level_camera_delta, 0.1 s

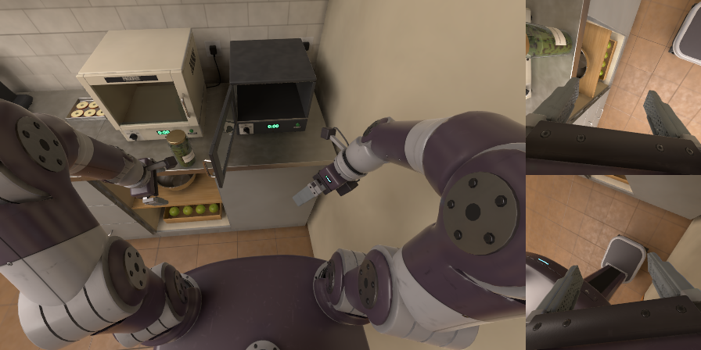R 126 485 282, -41 91 6, 73 29 62, 94. L -312 565 347, 0 94 34, 20 34 -92, 94. Camera 777, 0 82 57, 100 0 0

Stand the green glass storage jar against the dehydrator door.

R500500500 L499503510501516510500
